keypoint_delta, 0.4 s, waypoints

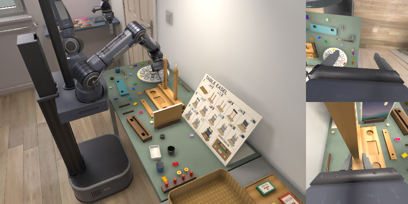R 49 800 1255, 30 70 -65, -91 0 -41, 31. L -333 579 1597, 0 100 0, -41 0 91, 110. Base. Camera 911, -2 62 79, 100 4 0

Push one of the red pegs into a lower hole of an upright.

R488473525496501498504501502 L500501499500499501500499501 B500500500
